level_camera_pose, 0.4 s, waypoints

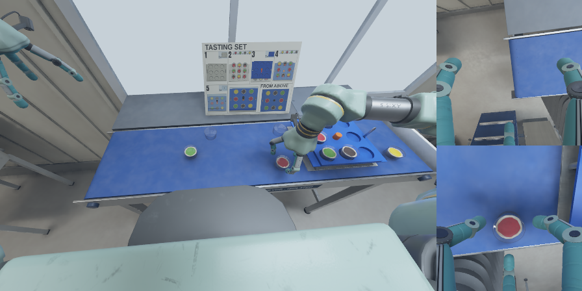R 245 453 267, 0 100 0, 83 0 -56, 77, tips 0 -46 146, 40 23 147, -40 23 146. L -495 237 383, 0 100 0, 89 0 47, 142, tips 0 82 147, 71 -41 147, -71 -41 147. Base. Camera 508, 0 81 58, 100 0 0
R561613317500600500583500444077t500500500i500500500m500500500 L376559346500600500589500547142t500500500i500500500m500500500 B500500500

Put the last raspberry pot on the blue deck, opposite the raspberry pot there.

R561616317500600500583500444061t500510501i492495500m509495501
